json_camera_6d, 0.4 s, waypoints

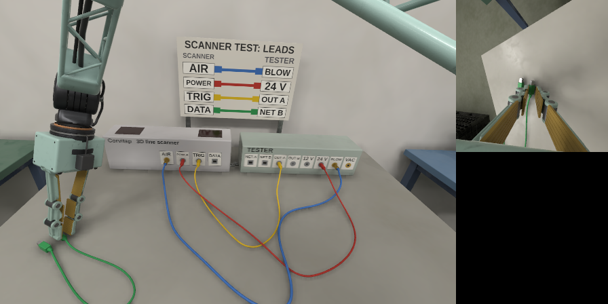R -422 191 585, -21 97 15, 37 -6 93, 20. Camera 507, 5 -87 -49
{"arm": {"position": [-0.422, 0.191, 0.585], "rotation": [-0.907, -0.247, 0.343, 0.368, -0.064, 0.928], "gripper": 0.020}}

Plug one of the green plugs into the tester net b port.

{"arm": {"position": [-0.426, 0.202, 0.581], "rotation": [-0.906, -0.247, 0.343, 0.368, -0.063, 0.928], "gripper": 0.012}}
